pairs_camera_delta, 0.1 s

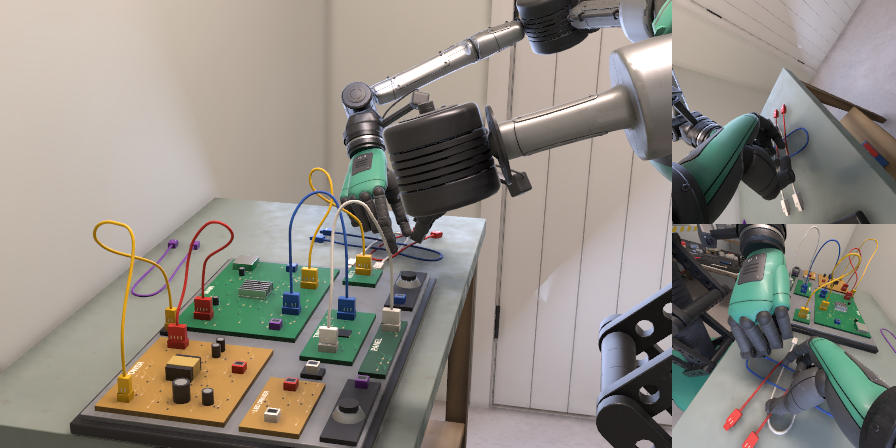R 93 17 1478, 40 90 16, -33 31 -89, 40, tips 15 8 127, 16 84 127, 6 44 72, -10 40 64, -21 40 58. L 117 21 1422, -40 83 39, -27 30 -91, 4, tips 18 -33 106, 18 -61 108, 6 -43 74, -10 -40 66, -21 -39 60. Base. Camera 514, 0 -95 -32

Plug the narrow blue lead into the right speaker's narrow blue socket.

R: position x=+0 y=+6 z=+2 rotation rx=+0.1 ry=+0.1 rz=+0.2 grip=-1 thumb thumb_x=+0 thumb_y=-13 thumb_z=-2 index index_x=+0 index_y=+14 index_z=-2 middle middle_x=+0 middle_y=+0 middle_z=+3 ring ring_x=+0 ring_y=+0 ring_z=+2 little little_x=+0 little_y=+0 little_z=+2 | L: position x=+0 y=+0 z=+0 thumb thumb_x=+0 thumb_y=+0 thumb_z=+0 index index_x=+0 index_y=-1 index_z=+0 middle middle_x=+0 middle_y=+0 middle_z=+0 ring ring_x=+0 ring_y=+0 ring_z=+0 little little_x=+0 little_y=+0 little_z=+1 | base forward=+0 left=+0 turn_left=+0.0
